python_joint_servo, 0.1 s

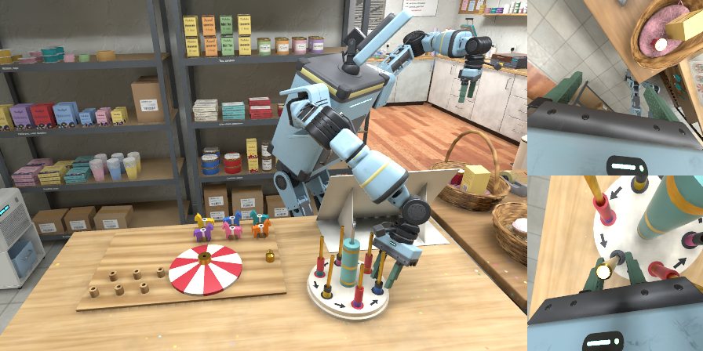R joints -52 138 35 72 -84 67 129, 542 -510 72, -10 -41 -91, -97 22 0, 35. L joints 8 124 25 102 123 -89 24, 422 418 379, 0 0 -100, 0 -100 0, 110. Torso joints 438. Base. Camera 807 -1224 727, -63 64 -44, 72 69 -2
right.servo_j([-0.910, 2.405, 0.608, 1.259, -1.470, 1.165, 2.257])
right.gripper.move(0.035)
left.servo_j([0.138, 2.161, 0.440, 1.788, 2.151, -1.558, 0.424])
left.gripper.move(0.110)
torso.move(0.438)
base.move(0.000, 0.000, 0.000)

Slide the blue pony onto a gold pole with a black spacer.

right.servo_j([-0.837, 2.371, 0.634, 1.301, -1.481, 1.243, 2.240])
left.servo_j([0.133, 2.160, 0.439, 1.790, 2.149, -1.555, 0.424])
torso.move(0.440)
